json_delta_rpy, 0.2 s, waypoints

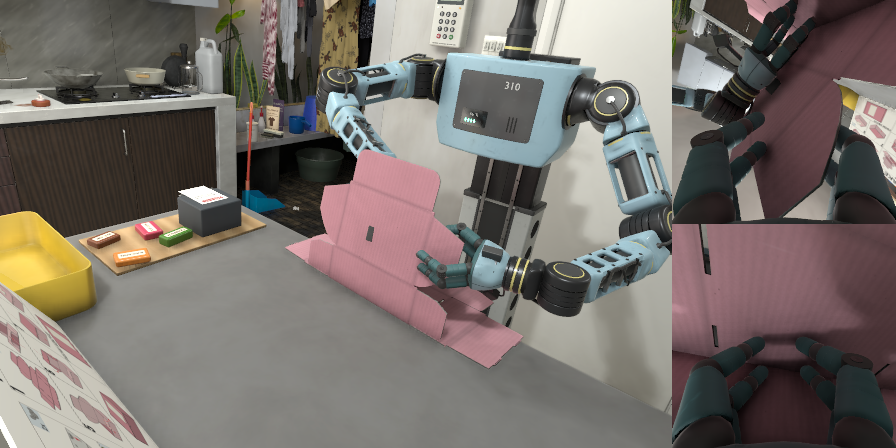R 488 -40 841, 25 4 -97, -21 98 -2, 30, tips 19 -27 130, 19 20 128, -19 26 131, -19 -26 131. L 510 102 976, 19 -98 -2, 86 17 -49, 40, tips 19 29 131, 19 -28 131, -19 -28 131, -19 28 131. Base. Camera 1184 434 1334, -70 -58 -40, -66 74 8

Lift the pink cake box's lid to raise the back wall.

{"right": {"position": {"x": 0.7, "y": 0.9, "z": -8.9}, "rotation": {"roll": 0.9, "pitch": -0.4, "yaw": -0.1}, "grip": 0.34, "thumb": {"thumb_x": -0.1, "thumb_y": -0.2, "thumb_z": 1.0}, "index": {"index_x": 0.0, "index_y": 8.0, "index_z": 2.0}, "middle": {"middle_x": 0.0, "middle_y": 0.3, "middle_z": 0.0}, "ring": {"ring_x": 0.0, "ring_y": -0.5, "ring_z": 0.0}}, "left": {"position": {"x": 0.6, "y": -0.7, "z": 0.2}, "rotation": {"roll": -0.2, "pitch": 0.2, "yaw": -0.2}, "grip": 0.33, "thumb": {"thumb_x": -0.4, "thumb_y": -4.0, "thumb_z": -1.0}, "index": {"index_x": 0.0, "index_y": -0.6, "index_z": 0.2}, "middle": {"middle_x": 0.0, "middle_y": -0.6, "middle_z": 0.2}, "ring": {"ring_x": 0.0, "ring_y": 0.6, "ring_z": 0.2}}, "base": {"forward": -0.1, "left": 0.1, "turn_left": 0.0}}
